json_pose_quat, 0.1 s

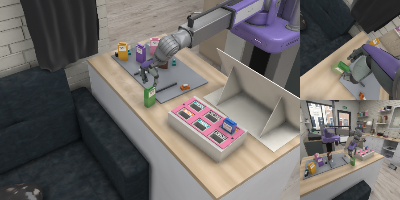R 808 58 1014, -3 13 -99, 20 -97 -14, 42, tips 15 19 122, 23 76 123, 6 76 122, -9 31 78, -18 32 70. Base. Camera 1454 959 1869, -44 -61 -65, -82 58 1
{"arm": {"position": [0.808, 0.058, 1.014], "rotation": [0.069, -0.992, -0.102, 0.009], "gripper": 0.042, "thumb": [0.015, 0.019, 0.122], "index": [0.023, 0.076, 0.123], "middle": [0.006, 0.076, 0.122], "ring": [-0.009, 0.031, 0.078], "little": [-0.018, 0.032, 0.070]}, "base": [0.000, 0.000, 0.000]}

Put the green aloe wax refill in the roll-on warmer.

{"arm": {"position": [0.808, 0.059, 1.009], "index": [0.024, 0.077, 0.123], "middle": [0.006, 0.076, 0.123], "ring": [-0.009, 0.032, 0.077], "little": [-0.018, 0.033, 0.070]}}
